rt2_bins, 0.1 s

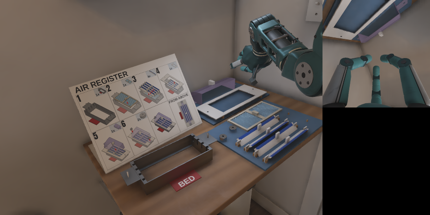R 570 -225 199, 84 -20 -51, 54 45 71, 25, tips 0 -21 152, 18 10 152, -18 11 152. Base. Camera -43 430 525, 79 -37 -49, -49 -87 -12

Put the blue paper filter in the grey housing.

0 128 128 128 128 128 128 211 128 128 128 128 128 128 128 128 128 128 128 121
